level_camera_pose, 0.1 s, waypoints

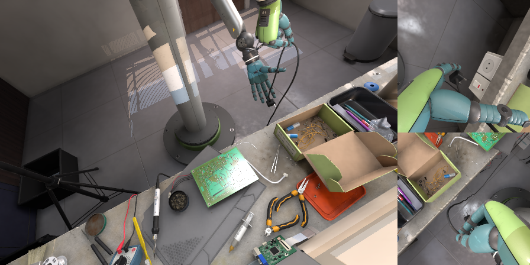R 209 358 511, 70 68 21, -48 67 -56, 0, tips 16 43 124, 17 52 126, 7 45 63, -10 43 56, -22 42 51. L 185 578 527, 15 14 -98, -31 -93 -18, 96, tips 86 14 98, 32 -129 110, 4 -153 102, -21 -130 111, -46 -109 96. Camera 1150, -15 84 52, 98 18 0
R552590378570568521452567444000t500500500i500500500m500500500r500500500l500500500 L546644382515514402469407482096t500500500i500500500m500500500r500500500l500500500

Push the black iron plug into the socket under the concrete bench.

R552589378570568520451567444000t504530485i507469483r500499500 L546645382i500500499r500499500l500499500
